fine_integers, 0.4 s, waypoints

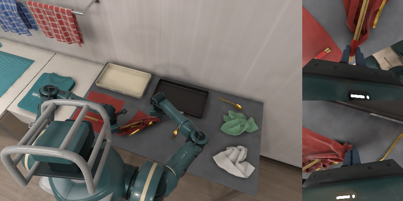R 505 -106 34, 0 -1 -100, 42 -91 1, 3. L 343 115 41, 1 0 -100, -75 -66 0, 17. Base. Camera -62 -287 1122, 52 21 -83, 34 -94 -3
50514,-10638,3413,30596,6720,-37,306,34338,11455,4059,-28628,12904,-87,1749,0,0,0

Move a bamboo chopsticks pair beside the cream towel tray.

50509,-10639,3416,30592,6730,-36,490,31948,14661,4529,-28630,12868,-50,799,10,-8,-1
